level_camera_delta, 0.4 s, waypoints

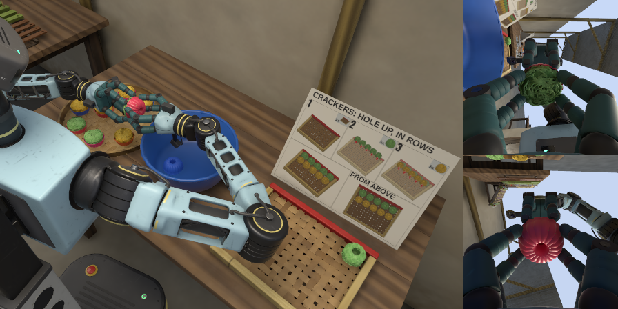R -213 674 739, -89 9 45, -46 0 -89, 42, tips 19 -29 130, 19 30 131, -19 29 131, -19 -28 131. L -239 677 753, 89 -8 -45, -8 -100 4, 38, tips 18 27 131, 19 -27 130, -19 -28 131, -19 28 131. Base. Camera 908, 5 75 66, 100 -6 0

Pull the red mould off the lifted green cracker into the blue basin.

R517500491500500500485t500508499i500487497m500487497r500512497 L501499499500500500486t500493498i501511497m501513496r501486496 B500500500
